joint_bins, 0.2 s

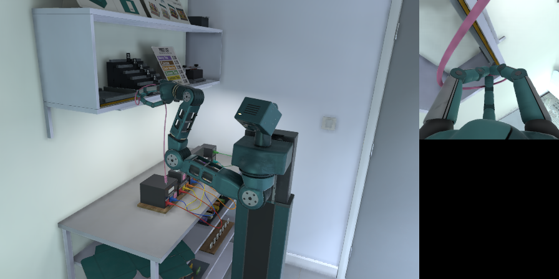R joints 91 97 105 -20 -104 -129, 70 -510 1459, 23 -94 -24, 82 32 -47, 5, tips 0 -7 149, 8 4 150, -14 8 152. Torso joints 515. Base. Camera 1093 249 1671, -88 -38 -30, -41 91 4

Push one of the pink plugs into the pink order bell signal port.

128 128 128 128 128 128 0 128 128 128 128 128 128 128 128 128 128 128 128 128
